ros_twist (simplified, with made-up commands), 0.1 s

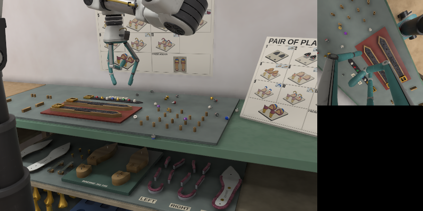R 466 -101 119, -1 -3 -100, -46 89 -2, 64, tips 0 -36 200, -38 -22 123, -30 18 200. Base. Camera -456 -636 361, 88 37 -30, 38 -93 -3

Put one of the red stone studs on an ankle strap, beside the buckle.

twist: {linear: {x: 0.001, y: -0.003, z: -0.001}, angular: {x: 0.00, y: 0.00, z: 0.00}}
gripper: {position: 0.065}
thumb: {thumb_x: 0.000, thumb_y: 0.000, thumb_z: 0.000}
index: {index_x: 0.000, index_y: 0.000, index_z: 0.000}
middle: {middle_x: 0.000, middle_y: 0.000, middle_z: 0.000}
cmd_vel: {linear: {x: 0.002, y: -0.178}, angular: {z: 0.00}}
